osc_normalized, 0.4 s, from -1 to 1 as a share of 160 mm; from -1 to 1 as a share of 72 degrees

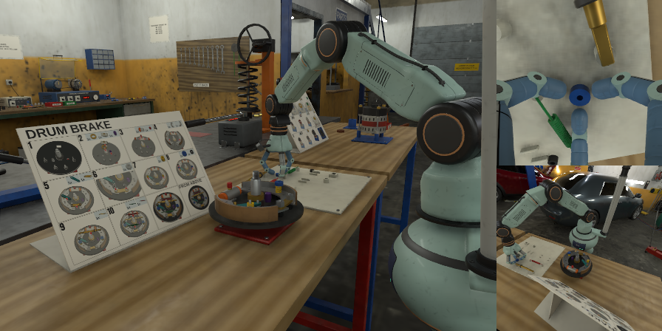R 517 -314 4, -1 0 -100, 64 -77 0, 30, tips 0 -23 133, 20 11 132, -20 12 132. Base. Camera -9 787 355, 49 -83 -25, -86 -51 -1

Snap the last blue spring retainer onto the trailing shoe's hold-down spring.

[0.000, 0.000, -0.008, 0.000, 0.000, 0.000, 0.71, 0.000, 0.037, -0.004, -0.026, -0.012, 0.001, 0.025, -0.013, 0.000, 0.000, 0.000, 0.000]
